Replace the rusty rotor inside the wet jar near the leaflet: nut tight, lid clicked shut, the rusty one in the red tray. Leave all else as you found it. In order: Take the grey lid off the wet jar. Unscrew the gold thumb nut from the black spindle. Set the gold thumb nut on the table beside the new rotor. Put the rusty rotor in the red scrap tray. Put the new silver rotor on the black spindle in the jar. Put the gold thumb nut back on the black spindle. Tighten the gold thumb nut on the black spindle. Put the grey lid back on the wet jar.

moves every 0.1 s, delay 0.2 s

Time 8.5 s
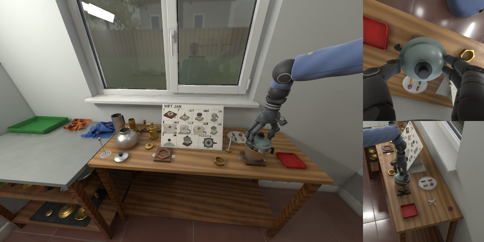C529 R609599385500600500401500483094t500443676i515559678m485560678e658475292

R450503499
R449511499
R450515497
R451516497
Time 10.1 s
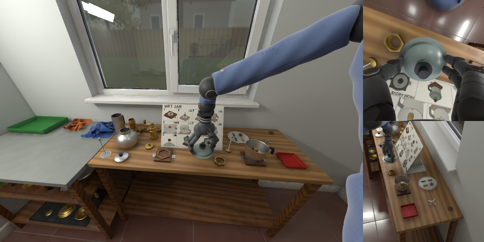C529 R527621382501600500402501483094t500443676i515559678m485560678e612481345

R496526499e502526516
R499517499e503518509
R500510498e502512506
R500506498e502508504
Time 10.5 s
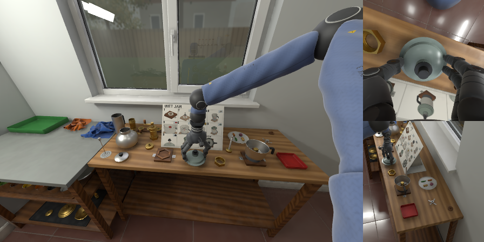C529 R522632382500600500401500483094t500443676i515559678m485560678e610489352

R500503499e501506503
Re501505502
hold
hold
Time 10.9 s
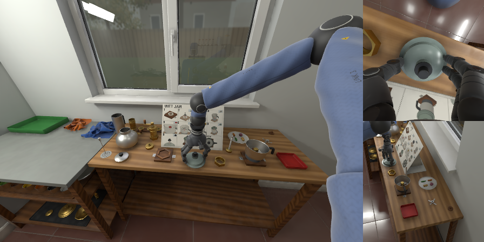C529 R522636382500600500401500483094t500443676i515559678m485560678e611492354

Rt500525498i500478499m500478499
R499500499t500502500i500498500m500498500
Rt500499500i500501500m500501500
Rt500497500i500503500m500503500
R500499499t500496500i500504500m500504500
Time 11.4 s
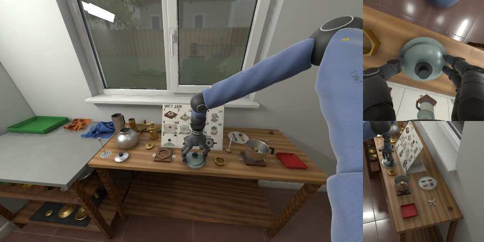C529 R522636382499600500402499483096t500442676i515560678m485560678e611492354

R500497499t500492500i500506500m500506500
R500493498t500492500i500506500m500506500
R500487498t500496500i500503500m500503500
R499479499i500499500m500499500
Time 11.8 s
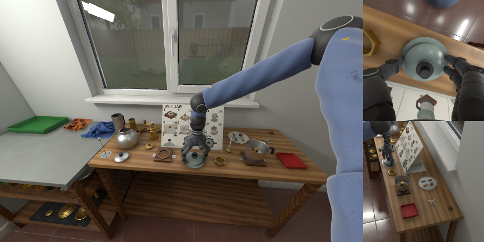C529 R522635382499600500401499483104t500437676i515563678m485564678e611492353

R499474499t500501500
R499471499m500498500
R499471499e505491490
R499474499e509501495
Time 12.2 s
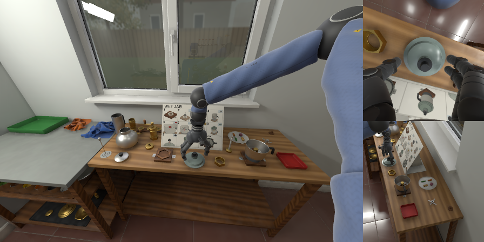C529 R522626382500600500401500483109t500434676i515565678m485566678e612486349

R499481500e511509500
R499489500e507509502
Re502505502
hold
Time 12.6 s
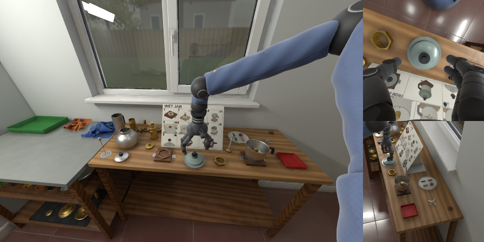C529 R522617382500600500402500483108t500434676i515565678m485565678e615486347

hold
R504493499500502500500t500503500i500496500m500496500
R509488499500506500500t500511500i500488500m500488500
R520486499500513500500i500488500m500488500
